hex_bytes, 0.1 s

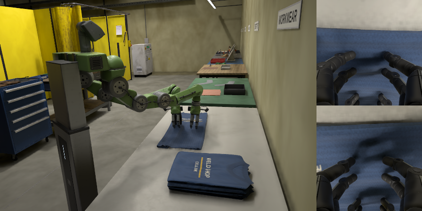R 227 620 1595, -8 100 2, -24 0 -97, 49, tips 18 -33 147, 18 32 146, -18 32 146, -18 -33 146. L 109 621 1622, 7 100 -2, 23 0 97, 50, tips 19 33 147, 18 -33 146, -18 -33 146, -18 33 146. Base. Camera 1448, -1 28 96, 100 5 0

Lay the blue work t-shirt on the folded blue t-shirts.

7FF8018128008008009B180080080080080080080080080080080080080180180E800800800992800800800800800800800800800800800800800800800
